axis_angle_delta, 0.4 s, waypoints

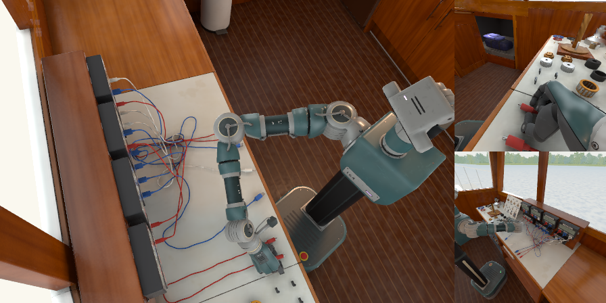R 406 19 817, -50 18 -85, 28 96 4, 7, tips 18 30 106, 18 62 108, 7 43 74, -10 41 66, -22 40 59. Base. Camera 740 -7 1985, -35 -30 -89, -77 64 8

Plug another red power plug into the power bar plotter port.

position: -0.1 0.1 -0.1; rotation: 0.01 0.04 -1.00 2.6; gripper: 0.1; thumb: -0.1 0.3 0.0; index: 0.1 -0.6 0.0; middle: 0.0 0.1 -0.1; ring: 0.0 0.0 0.0; little: 0.0 0.0 0.0
base: 0.0 0.0 0.0
